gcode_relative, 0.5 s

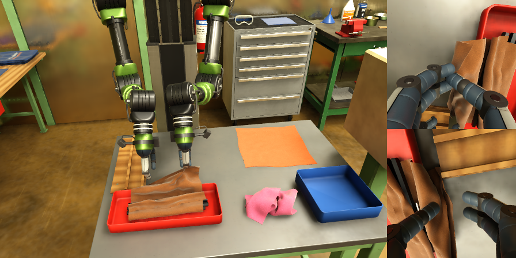R 625 -30 929, -2 0 -100, -100 -4 2, 29, tips 0 -24 145, 12 22 147, -12 22 147. L 615 93 946, -4 -1 -100, 99 12 -4, 0, tips 0 2 144, 12 -4 147, -12 -4 147. Base. Camera 1353 162 1560, -84 -4 -54, -3 100 -4

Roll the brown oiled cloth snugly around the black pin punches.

T1 G91 G1 X-1.1 Y0.2 Z1.3 A-0.1 B-0.7 C0.0 S38.2
T1 M100 (thumb) 0.0 -2.9 0.1
T1 M100 (index) 0.0 3.9 0.0
T1 M100 (middle) 0.0 3.7 0.0
T2 G91 G1 X0.4 Y0.2 Z5.6 A0.0 B0.0 C0.0 S0.1
